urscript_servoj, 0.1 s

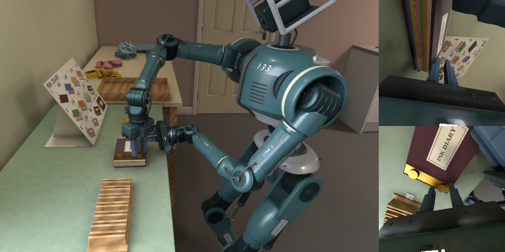R joints 99 18 -117 85 -80 67 119, 494 -71 62, 1 -1 -100, -83 -56 0, 32. L joints 24 -7 -69 83 -49 -51 -19, 473 -188 55, 90 -39 -19, 18 -7 98, 11. Torso joints 395. Base. Camera 572 801 604, -26 -86 -45, -96 26 5
servoj([1.7193, 0.3085, -2.0463, 1.4819, -1.3900, 1.1655, 2.0797]) # right
rq_move(181) # right
servoj([0.4180, -0.1187, -1.2077, 1.4467, -0.8517, -0.8848, -0.3361]) # left
rq_move(229) # left
set_torso([0.395])
set_base([0.000, 0.000, 0.0000])

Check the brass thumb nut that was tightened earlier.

servoj([1.7240, 0.3025, -2.0254, 1.4303, -1.3685, 1.1962, 1.9635]) # right
servoj([0.4181, -0.1195, -1.2073, 1.4397, -0.8412, -0.8840, -0.3390]) # left
rq_move(226) # left
